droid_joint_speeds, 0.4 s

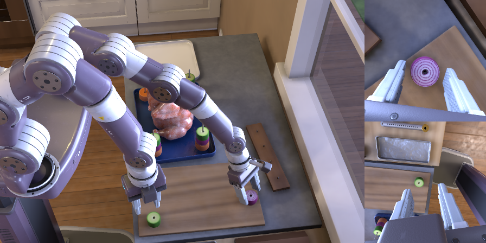R joints 3 1 38 117 0 24 60, 334 -203 1134, 0 0 -100, -89 -45 0, 40. L joints -12 99 3 36 24 23 136, 627 29 848, 30 -22 -93, -59 -81 0, 59. Torso joints 906. Base. Camera 465 -837 2195, -4 65 -76, 100 7 0

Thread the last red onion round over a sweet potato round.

[0.00, 0.00, 0.00, 0.00, 0.00, 0.00, 0.00, 0.57, 0.00, 0.26, -0.14, -0.22, -0.09, 0.10, 0.10, 0.37, 0.000, 0.000, 0.000, 0.000]
